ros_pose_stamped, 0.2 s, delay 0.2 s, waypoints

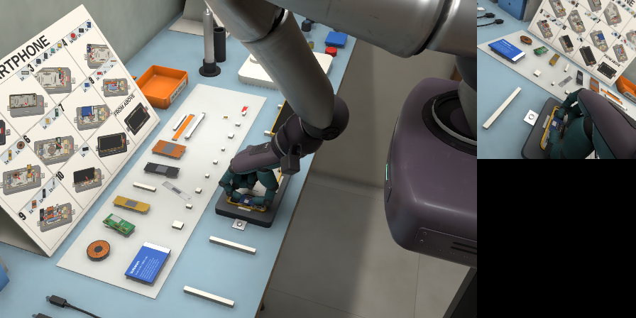R 379 -32 17, 1 12 -99, 100 1 1, 12, tips 18 28 107, 17 65 108, 6 45 64, -11 42 58, -22 42 52. Camera 189 556 674, 25 -71 -66, -94 -34 1
pose: {position: {x: 0.3788, y: -0.0320, z: 0.0166}, orientation: {x: -0.703, y: -0.709, z: -0.046, w: 0.041}}
gripper: {position: 0.0115}
thumb: {thumb_x: 0.0177, thumb_y: 0.0282, thumb_z: 0.1066}
index: {index_x: 0.0174, index_y: 0.0648, index_z: 0.1082}
middle: {middle_x: 0.0064, middle_y: 0.0446, middle_z: 0.0643}
ring: {ring_x: -0.0105, ring_y: 0.0419, ring_z: 0.0575}
little: {little_x: -0.0219, little_y: 0.0415, little_z: 0.0521}

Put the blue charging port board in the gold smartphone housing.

pose: {position: {x: 0.3787, y: -0.0323, z: 0.0161}, orientation: {x: -0.701, y: -0.711, z: -0.046, w: 0.041}}
gripper: {position: 0.0000}
thumb: {thumb_x: 0.0175, thumb_y: 0.0311, thumb_z: 0.1052}
index: {index_x: 0.0184, index_y: 0.0618, index_z: 0.1072}
middle: {middle_x: 0.0064, middle_y: 0.0447, middle_z: 0.0643}
ring: {ring_x: -0.0107, ring_y: 0.0421, ring_z: 0.0574}
little: {little_x: -0.0214, little_y: 0.0411, little_z: 0.0522}
